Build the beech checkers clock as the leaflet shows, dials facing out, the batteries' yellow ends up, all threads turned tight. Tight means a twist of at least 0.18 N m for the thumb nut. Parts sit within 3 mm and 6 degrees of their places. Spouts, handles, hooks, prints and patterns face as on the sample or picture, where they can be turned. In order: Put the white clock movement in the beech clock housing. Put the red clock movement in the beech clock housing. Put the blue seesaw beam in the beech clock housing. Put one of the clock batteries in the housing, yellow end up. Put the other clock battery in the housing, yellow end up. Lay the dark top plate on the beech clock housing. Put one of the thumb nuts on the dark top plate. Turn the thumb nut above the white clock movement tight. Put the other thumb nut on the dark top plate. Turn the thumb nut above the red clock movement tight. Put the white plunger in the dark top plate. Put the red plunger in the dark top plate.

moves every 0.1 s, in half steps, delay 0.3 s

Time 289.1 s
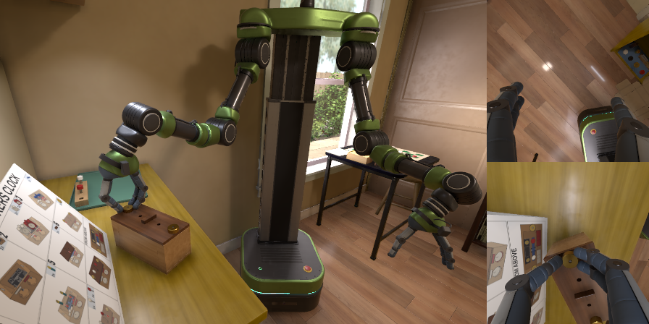C521 R422579387500600500571500571018t500484645i512517647m488521646e478546471 L635620389494597478403500524126t500575645i512426647m488426647e631555480

R501500502502500499500t500517491i500482492m500480492
Ri500482492
Rt500518491
hold
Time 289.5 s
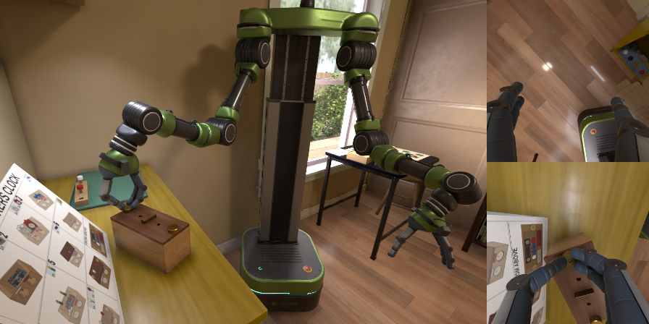C521 R422579387500600499571501571008t500490642i512513646m488516646e478546471 L635620389494597478403500524126t500575645i512426647m488426647e631555480

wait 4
R501506502500504500500
R501508502500512500500
R501508502500530500500
R502508504500548500500
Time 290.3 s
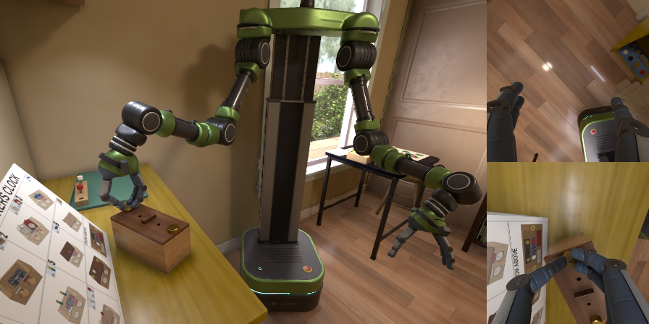C521 R422579387500600500571500570008t500490642i512513646m488516646e478545471 L635620389494597478403500524126t500575645i512426647m488426647e631555480

R503508503500562500500
R503508503500564500500
R503508503500552500500
R503508503500536500500
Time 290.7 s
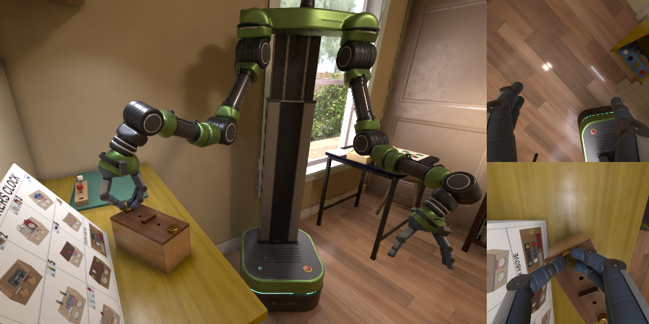C521 R422579387499600500586501552008t500490642i512512646m488516646e479545469 L635620389494597478403500524126t500575645i512426647m488426647e631555480

R503508501499522498500
hold
hold
hold
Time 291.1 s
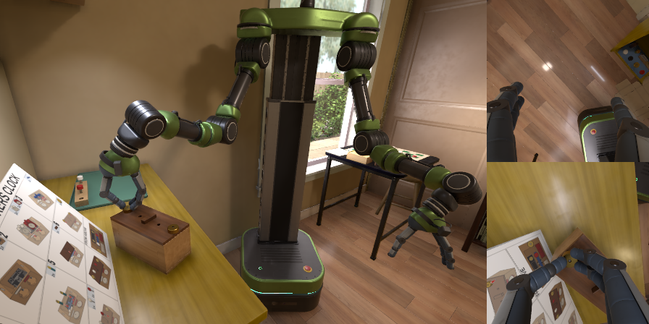C521 R422579388499600500596501529007t500490642i512512646m488516646e479543467 L635620389494597478403500524126t500575645i512426647m488426647e631555480

R503504501
R503500501t500511495i500489495m500487495
R503498501t500497501i500501499m500498499
Rt500487504i500510501m500505501
Rt500485504i500512501m500507501
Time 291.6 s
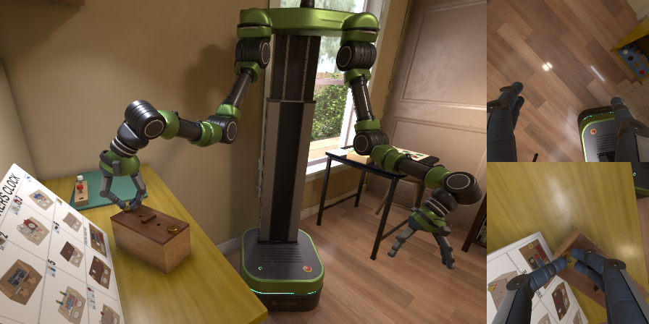C521 R422579388499600500596501528007t500490642i512512646m488516646e479543467 L635620389494597478403500524126t500575645i512426647m488426647e631555480

Rt500485504i500512502m500508501
R501500502500500500500t500493501i500505500m500504500
R500494504t500499500i500501500m500501500
R500478504498500501500t500502499i500498500m500499500
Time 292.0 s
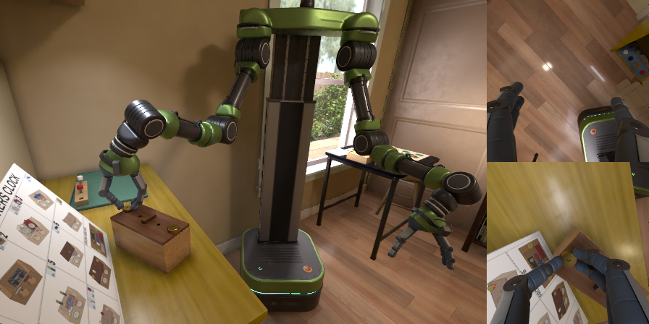C521 R422579387500600500596500527025t500478645i512520646m488521646e479543467 L635620389494597478403500524126t500575645i512426647m488426647e631556480

R499458507493502505500
R483442520483504511500t500502500i500499500m500499500
R463436542475506517500
R437440566472506521500
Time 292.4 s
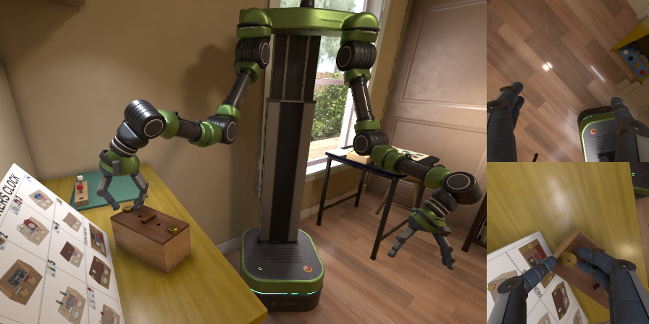C521 R422576388499600499596501527030t500476645i512522647m488523647e479543467 L635620389494597478403500524126t500575645i512426647m488426647e631556480

R416450583476506521500
R403466593484506518500
R397476596489506515500
R397486596495506513500
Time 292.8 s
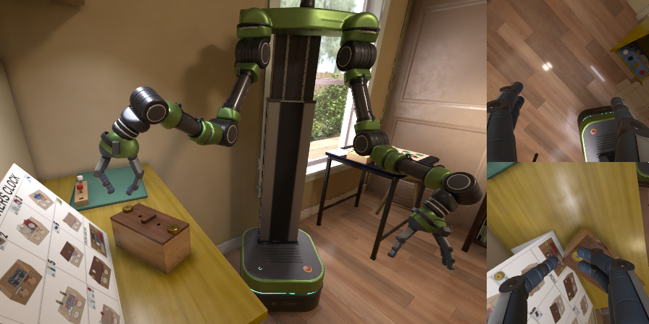C521 R412566397488598484596516523028t500477646i512522647m488522647e479549476 L635620389494597478403500524126t500575645i512426647m488426647e631556480

R397490596498506512500
R398496597499506509500
R396500598501506508500
R395504596504506505500
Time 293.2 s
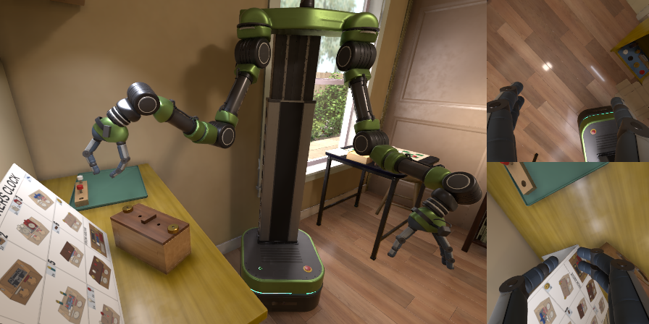C521 R394562413479596480595525518028t500477646i512522647m488522647e475552485 L635620389494597478403500524126t500575645i512426647m488426647e631555480

R395508596506506504500
R395512596506506500500
R397516596508506499500
R396520594510506493500
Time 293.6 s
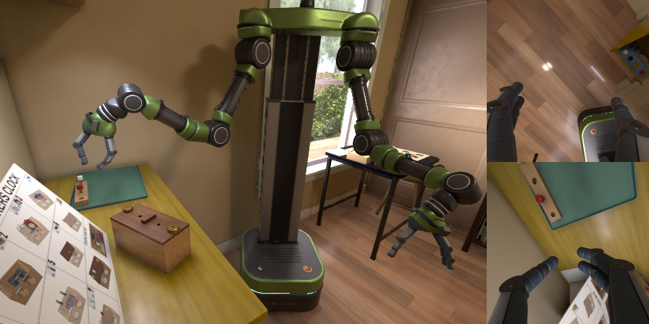C521 R377563428476595482595527516028t500477646i512522647m488522647e468551490 L635620389494597478403500524126t500575645i512426647m488426647e631555480

R398526593511506491500
R399532590512506486500
R406540585511506480500
R421546570513506475500
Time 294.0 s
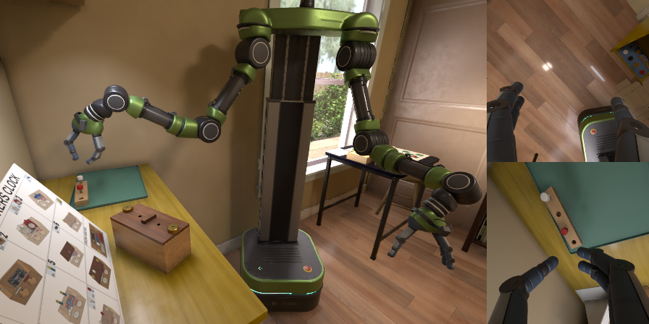C521 R359567444478597488596524514028t500477646i512522647m488522647e457546494 L635620389494597478403500524126t500575645i512426647m488426647e631555480

R438550554512506473500
R462544533511506476500
R482534519507504480500
R497518508503502488500
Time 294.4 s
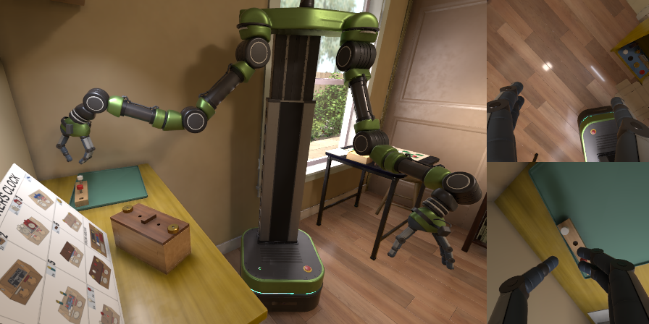C521 R341576459492600497599508511028t500477646i512522647m488522647e442534495 L635620389494597478403500524126t500575645i512426647m488426647e632555480

hold
hold
hold
hold
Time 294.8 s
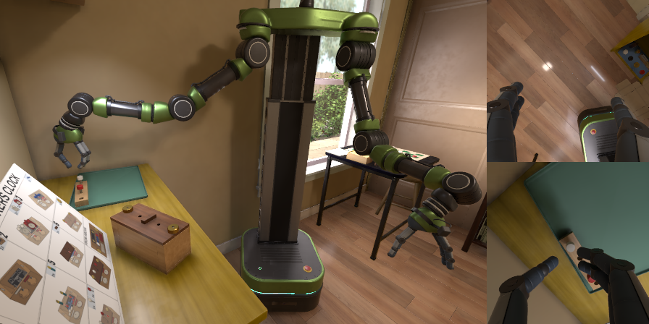C521 R339581461502600500600498510028t500477646i512522647m488522647e436526494 L635620389494597478403500524126t500575645i512426647m488426647e632555480

hold
R503514503
R506530504
R507546506
R507550506
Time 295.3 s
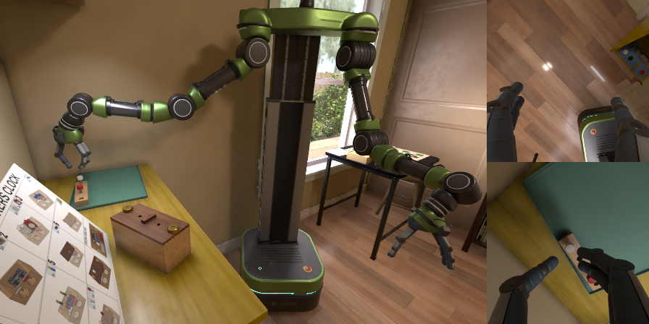C521 R339582461502600500600498510028t500477646i512522647m488522647e436526494 L635620389494597478403500524126t500575645i512426647m488426647e632555480

R504546505
R503536503
R503520503
hold
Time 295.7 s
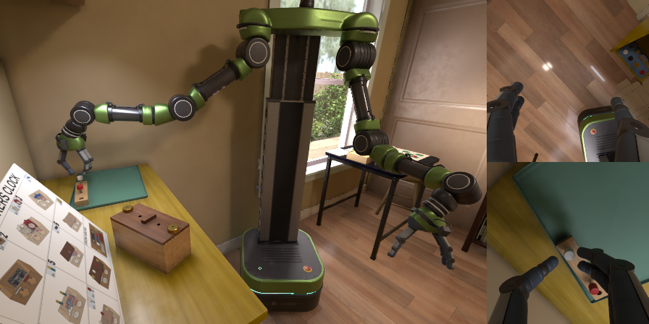C521 R340591462502600500600498510028t500477646i512522647m488522647e437527494 L635620389494597478403500524126t500575645i512426647m488426647e632555480

hold
hold
Rt500505500i500496500m500496500
Rt500506500i500495500m500495500
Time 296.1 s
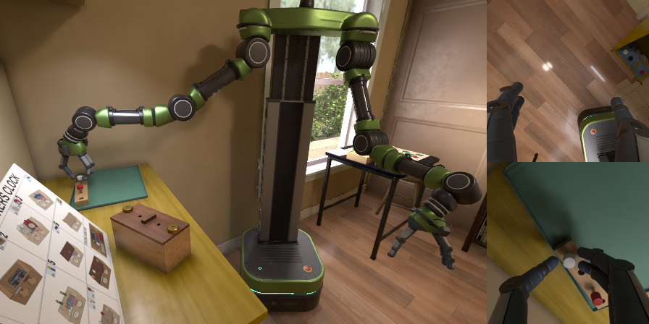C521 R340592462502600500600498510028t500477646i512522647m488522647e437527494 L635620389494597478403500524126t500575645i512426647m488426647e632555480

Rt500506500i500495500m500495500
Rt500506500i500495500m500495500
Rt500506500i500495500m500495500
Rt500506500i500495500m500495500
Rt500501500i500495500m500499500
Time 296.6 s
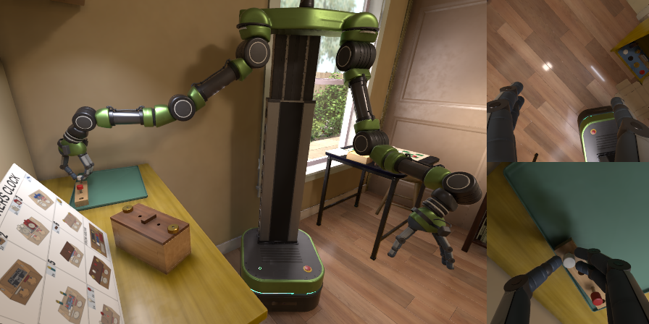C521 R340592462502600500600498510017t500484646i512517647m488517647e437527494 L635620389494597478403500524126t500575645i512426647m488426647e632555480

Ri500495500
Rt500504498i500499499m500497499
Rt500508497i500498498m500494498
Rt500509497i500497498
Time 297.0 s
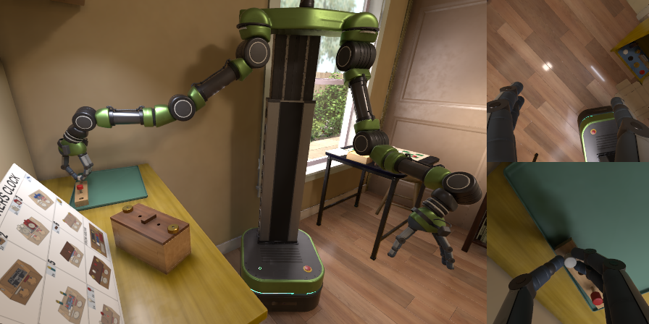C521 R340592462502600500600498510012t500485646i512512647m488516647e437527494 L635620389494597478403500524126t500575645i512426647m488426647e632555480

Rm500494498
Ri500495499m500493498
hold
Ri500495498
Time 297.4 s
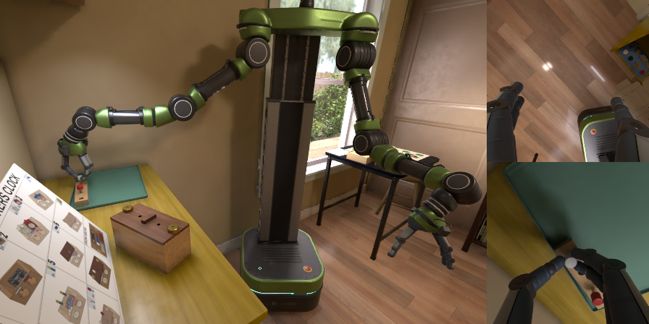C521 R340592462502600500600498510009t500488645i512513646m488515647e437527494 L635620389494597478403500524126t500575645i512426647m488426647e632555480

hold
R503494501
R503474501
R504450500501500502500
R513434495497496512500
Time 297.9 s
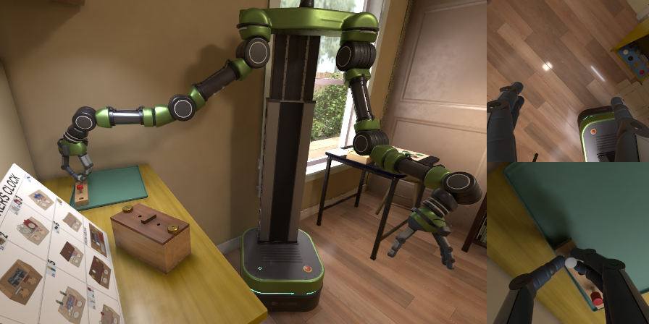C521 R340592462502600500600498510009t500488646i512512646m488515647e437527494 L635620389494597478403500524126t500575645i512426647m488426647e632555480

R528428484492494523500
R557428461489490531500
R585430438487488531500t500508497i500495498m500491497
R604438422488488527500t500509497i500494498
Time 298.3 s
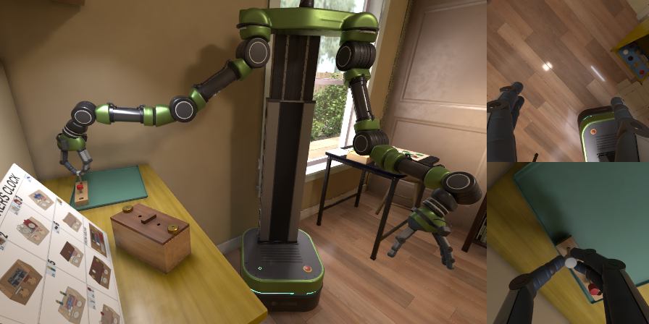C521 R341583461495600498599505511009t500488646i512512646m488515647e442533495 L635620389494597478403500524126t500575645i512426647m488426647e632555480

R611446414487490521500
R614454411488490514500
R616462410490490508500t500509496
R616466410491490504500
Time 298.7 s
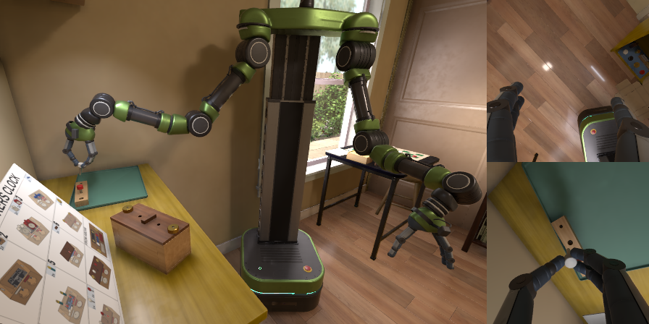C521 R357572448479597490596523517009t500488646i512512646m488515647e458547495 L635620389494597478403500524126t500575645i512426647m488426647e632555480

R616470410490492502500
R615472408491492499500
R615476408493492499500
R615478408494490496500
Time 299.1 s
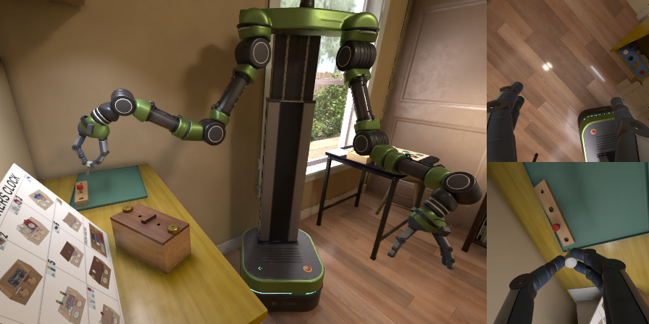C521 R374566434475596484594528520009t500488645i512512646m488515647e470553492 L635620389494597478403500524126t500575645i512426647m488426647e631555480

R615482408496490495500
R615484408497492493500
R615486408499492492500
R615488406500492489500
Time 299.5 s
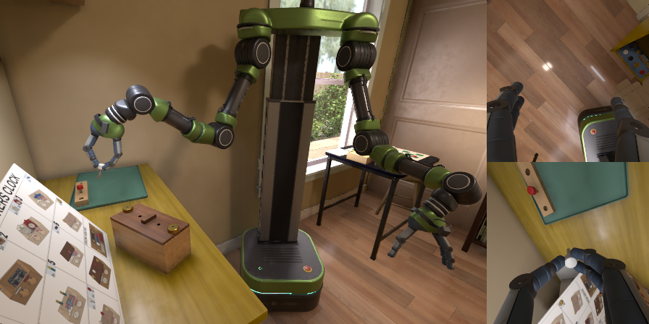C521 R397562415477595478593528524009t500488645i512512646m488515647e477554488 L635620389494597478403500524126t500575645i512426647m488426647e631555480

R616492405502490488500
R614496404504490490500
R615502406508490488500
R613508407512490486500
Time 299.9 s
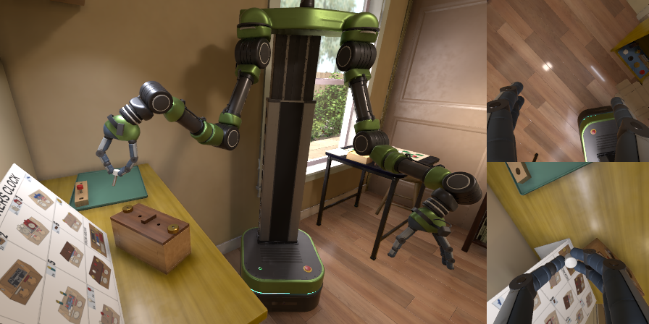C521 R415560400483596477593524528009t500488645i512512646m488515647e483553480 L635620389494597478403500524126t500575645i512426647m488426647e631555480

R610516410518490486500
R595526421522490486500
R575534436527490486500
R548534458525490487500
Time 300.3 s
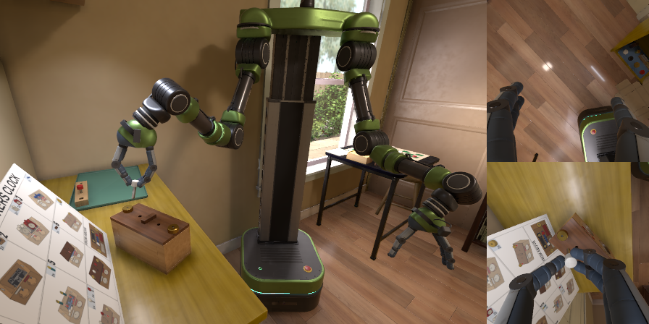C521 R437562381492598483592513536009t500488645i512512646m488515647e487547469 L635620389494597478403500524126t500575645i512426647m488426647e631555480

R526530478519492490500
R510518493512496493500
R504508500
hold
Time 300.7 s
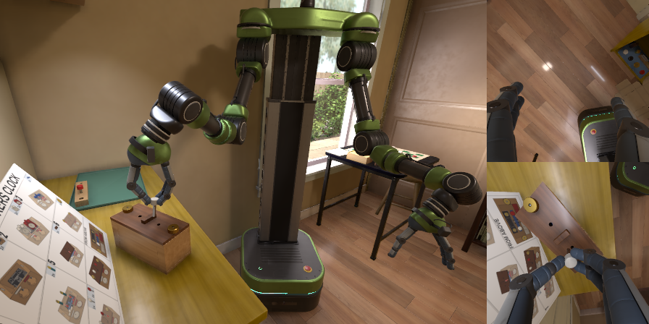C521 R447568373499600497591502542009t500488645i512512646m488515647e489540459 L635620389494597478403500524126t500575645i512426647m488426647e631556480

hold
hold
hold
R497502503499500498500t500508497m500490496
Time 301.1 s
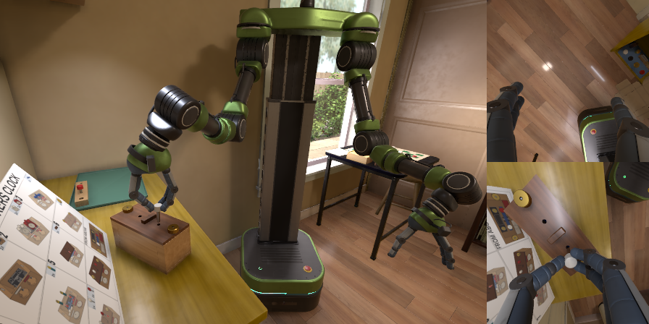C521 R448569372502600501590498543009t500488645i512512646m488515647e488539458 L635620389494597478403500524126t500575645i512426647m488426647e631556480

R497506503500500496500
R495508504499500492500
R495508504499500492500
R495510504
R499510503
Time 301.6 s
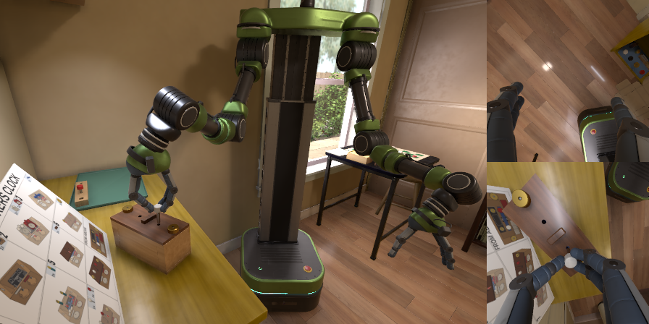C521 R448571372504600501590496543009t500488646i512512646m488515647e488539458 L635620389494597478403500524126t500575645i512426647m488426647e631556480

R501510502
R501510502
R501512502
R501512502
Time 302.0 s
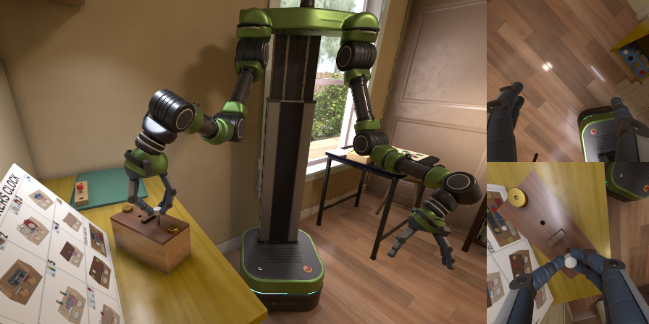C521 R447573372506600501590494543009t500488646i512512646m488515647e487539459 L635620389494597478403500524126t500575645i512426647m488426647e631556480

R501510502
R501510502
R501510502
R501510502
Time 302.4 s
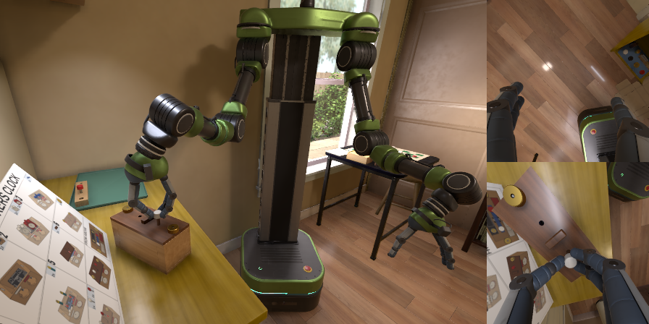C521 R447575372506600501590494543009t500488646i512512646m488515647e487539459 L635620389494597478403500524126t500575645i512426647m488426647e631556480

R501510502
R502512504
R502512504
R502510504
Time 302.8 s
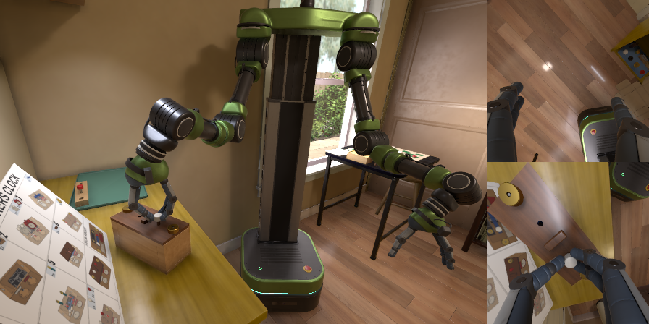C521 R447577372506600501590494543009t500488646i512512646m488515647e487540459 L635620389494597478403500524126t500575645i512426647m488426647e631556480

R501506502
hold
R501498502
hold
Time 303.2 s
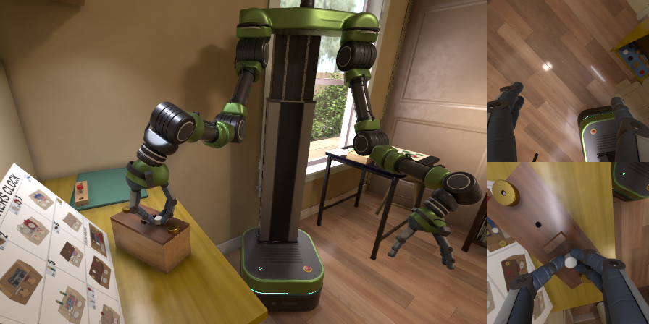C521 R447579373506600501590494543008t500488646i512512646m488515647e487540460 L635620389494597478403500524126t500575645i512426647m488426647e631556480

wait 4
Rt500508497
Rt500504499i500497499m500496499
Rt500499500i500501500m500501500
R501498502t500498500i500502500m500502500
Rt500497500i500503500m500503500
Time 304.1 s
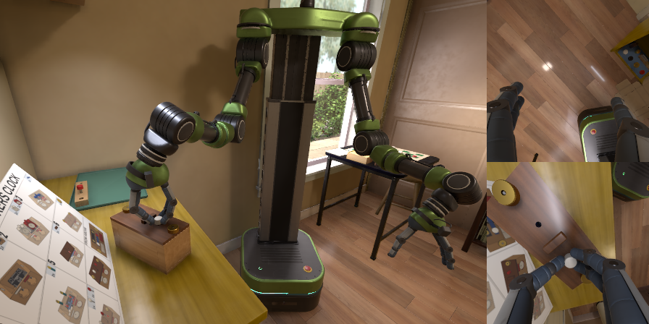C521 R447579373506600501590494543009t500488646i512512646m488515647e487540460 L635620389494597478403500524126t500575645i512426647m488426647e631556480

R501498502t500497500i500504500m500504500
Rt500497500i500504500
Rt500497500i500502500m500501500
Rm500498499
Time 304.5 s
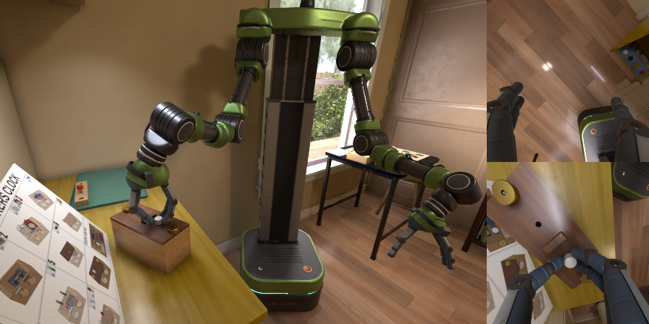C521 R447579372506600501590494543014t500485646i512514646m488517647e487540460 L635620389494597478403500524126t500575645i512426647m488426647e631556480

hold
hold
R501478502498500501500t500495499i500505500m500504500
R498458505494500502500
R484440518482506508500
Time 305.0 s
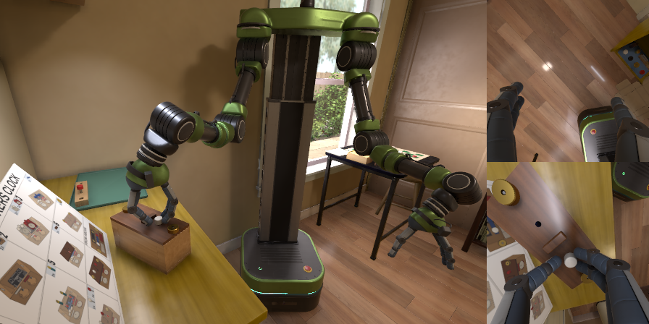C521 R447579372506600501590494543019t500482646i512517646m488518646e487540460 L635620389494597478403500524126t500575645i512426647m488426647e631556480

R463434535471510514500t500498500
R432440559467514518500
R408448576471514519500
R389464588478514516500
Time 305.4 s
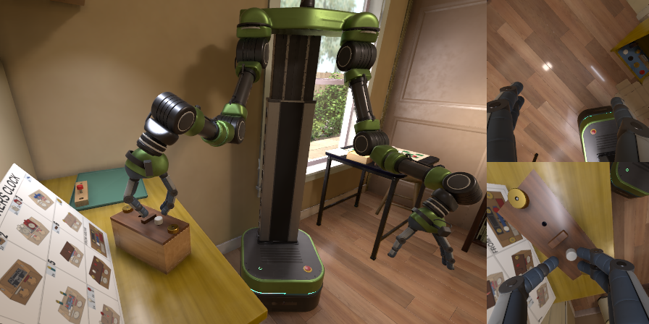C521 R444570374502600492592502540028t500477645i512522646m488522647e487543463 L635620389494597478403500524126t500575645i512426647m488426647e631556480

R384474590485512515500
R382486591490512513500
R382492591495510513500
R380496592498510512500
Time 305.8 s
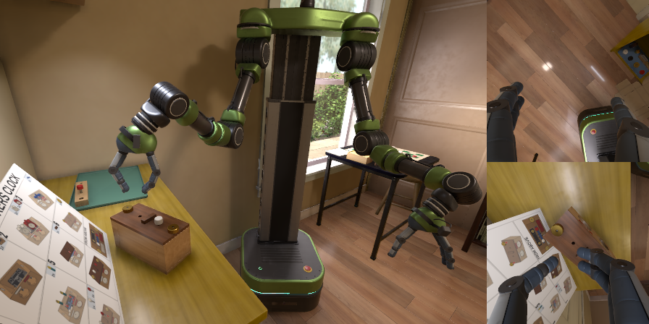C521 R426563388491597477594517531028t500477645i512522646m488522647e484550475 L635620389494597478403500524126t500575645i512426647m488426647e631555480

R380498592500510511500
R380502592503510507500
R380508592504510505500
R381512589508510503500
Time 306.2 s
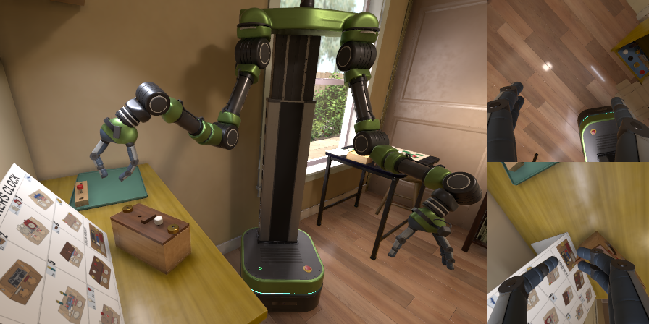C521 R405562403483595475594524525028t500477645i512522646m488522647e478552483 L635620389494597478403500524126t500575645i512426647m488426647e631555480

R381516589509510501500
R383520588510510498500
R383526588512512493500
R385532588513512490500
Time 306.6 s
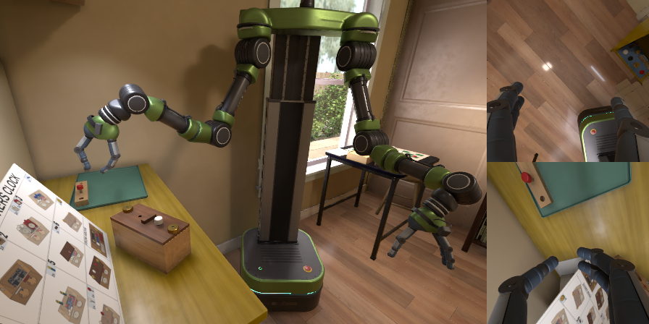C521 R384564419480596480595524521028t500477645i512522646m488522647e470551487 L635620389494597478403500524126t500575645i512426647m488426647e631555480

R390540583515512485500
R406548570517512478500
R426550555517512473500
R454546535513510475500
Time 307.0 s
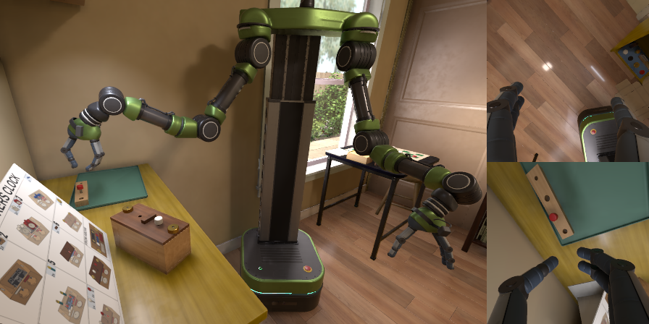C521 R363570434485598489597517515028t500477645i512522646m488522647e458544488 L635620389494597478403500524126t500575645i512426647m488426647e631555480

R477534518511506480500
R493520509
R500506504505502496500
hold
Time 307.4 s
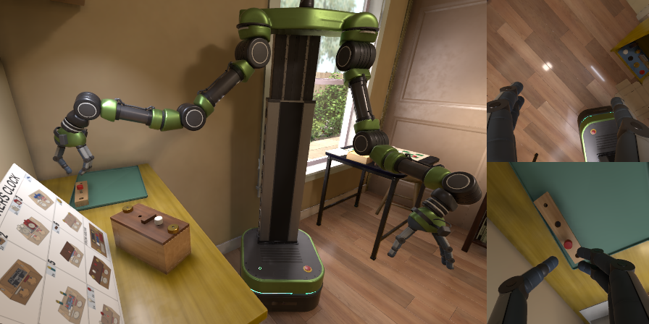C521 R353579442500600499599500510028t500477645i512522646m488522647e446533486 L635620389494597478403500524126t500575645i512426647m488426647e632555480

hold
hold
hold
hold
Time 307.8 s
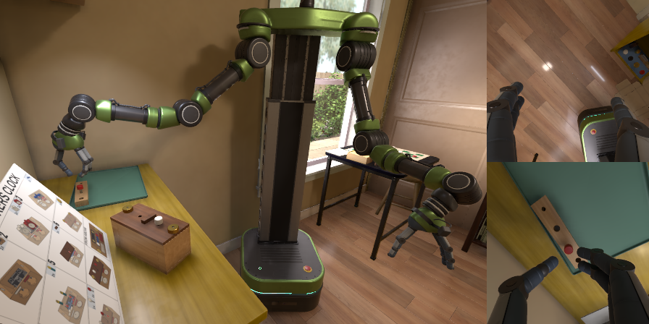C521 R353580442502600501600498509028t500477645i512522646m488522647e444531486 L635620389494597478403500524126t500575645i512426647m488426647e632555480

hold
R504496500
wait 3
R503514501
R503532501
